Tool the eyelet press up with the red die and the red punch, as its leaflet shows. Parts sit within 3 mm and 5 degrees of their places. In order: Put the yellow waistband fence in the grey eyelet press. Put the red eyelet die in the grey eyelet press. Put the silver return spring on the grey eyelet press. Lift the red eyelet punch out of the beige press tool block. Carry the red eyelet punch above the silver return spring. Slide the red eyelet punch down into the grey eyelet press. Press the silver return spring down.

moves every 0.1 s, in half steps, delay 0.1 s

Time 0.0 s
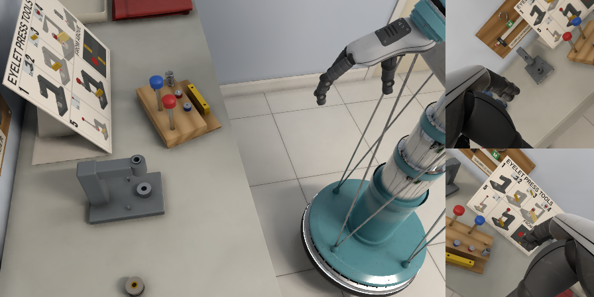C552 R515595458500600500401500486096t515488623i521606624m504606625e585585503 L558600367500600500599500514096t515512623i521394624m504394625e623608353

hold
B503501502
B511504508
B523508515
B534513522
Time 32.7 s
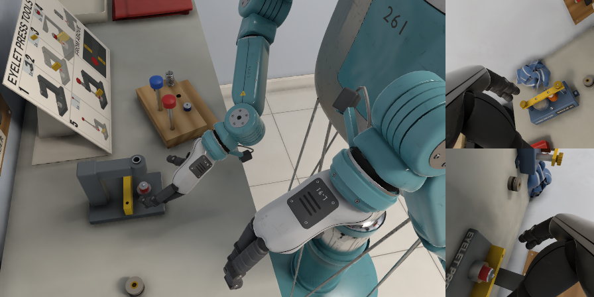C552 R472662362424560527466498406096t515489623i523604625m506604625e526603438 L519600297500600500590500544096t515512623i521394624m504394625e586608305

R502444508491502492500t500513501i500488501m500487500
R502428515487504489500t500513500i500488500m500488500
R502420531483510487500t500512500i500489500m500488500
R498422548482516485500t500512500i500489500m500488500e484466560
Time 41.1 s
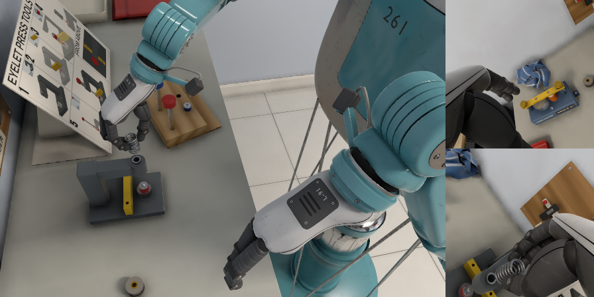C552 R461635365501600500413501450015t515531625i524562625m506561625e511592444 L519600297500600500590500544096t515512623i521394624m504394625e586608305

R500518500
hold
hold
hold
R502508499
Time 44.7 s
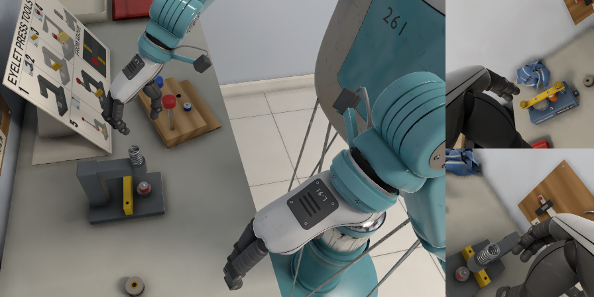C552 R465631381500600500416500446047t515515624i524578625m506578625e516582464 L519600297500600500590500544096t515512623i521394624m504394625e586608305

R524520609499488498500
R522518598500490500500
R519514584502492499500
R515512565502494499500
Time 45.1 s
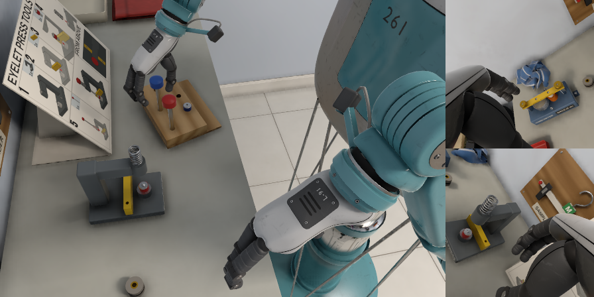C552 R470635403500600499421499439047t515515624i524578625m506578625e522564481 L519600297500600500590500544096t515512623i521394624m504394625e586608305

R508508546500496500500
R506504526500498500500
R502502511
hold
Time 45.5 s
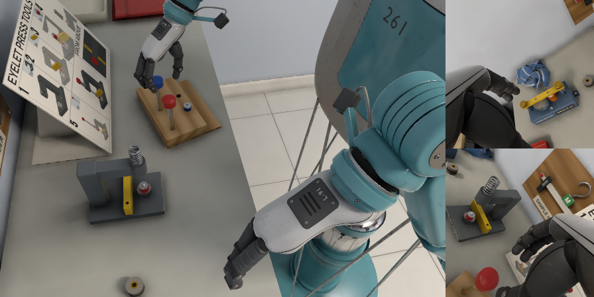C552 R472636411500600500423500437047t515515624i524578625m506578625e522556484 L519600297500600500590500544096t515512623i521394624m504394625e586608305

R500502500
hold
R502508499
R504518495
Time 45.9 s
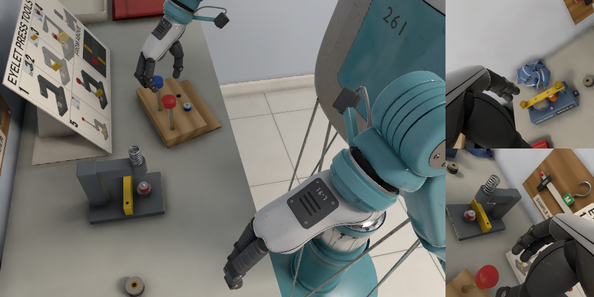C552 R472637411500600500422500437047t515515624i524578625m506578625e522557484 L519600297500600500590500544096t515512623i521394624m504394625e586608305

R508532493500498500500
R508542491
R507544492
R504538495e503528489
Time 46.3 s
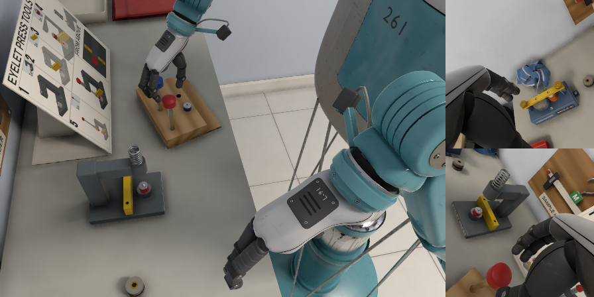C552 R473645410500600500423500436047t515515624i524578625m506578625e524565482 L519600297500600500590500544096t515512623i521394624m504394625e586608305

R503530498e502520492
R502524499
R500518500
R500508500
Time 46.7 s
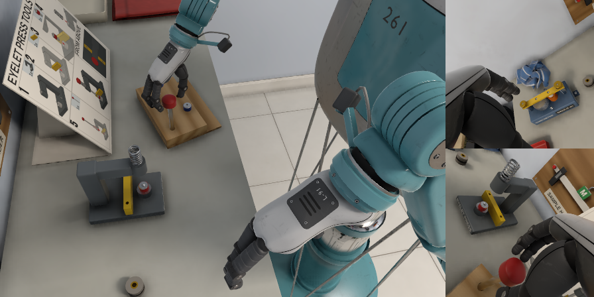C552 R474651409500600500423500436047t515515624i524578625m506578625e525569480 L519600297500600500590500544096t515512623i521394624m504394625e586608305

R500502500
hold
Rt500506500i500495500m500495500
hold
Ri500495500m500495500
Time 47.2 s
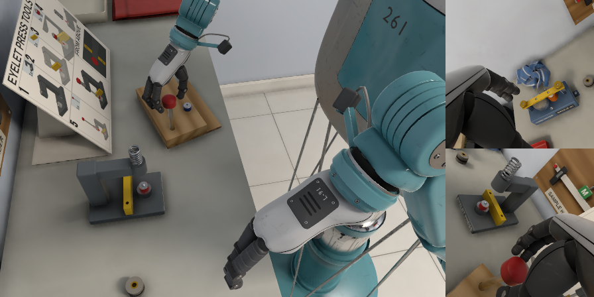C552 R474651409500600500423500436040t515519624i524574625m506575625e525569480 L519600297500600500590500544096t515512623i521394624m504394625e586608305

Rt500504500i500495500m500495500
Rt500503500i500495500m500495500
Rt500503500i500495500m500495500
Rt500503500i500495500m500495500
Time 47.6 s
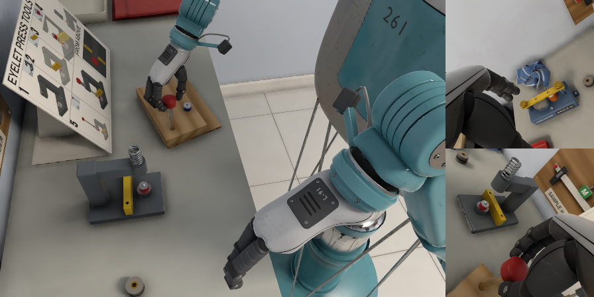C552 R474651409500600500423500436031t515523624i524569625m506569625e525569480 L519600297500600500590500544096t515512623i521394624m504394625e586608305

Rt500504500i500495500m500495500
Rt500499500i500495500m500501500
Rt500506499i499498499m500498499
Rt501513497i499496498m500495498
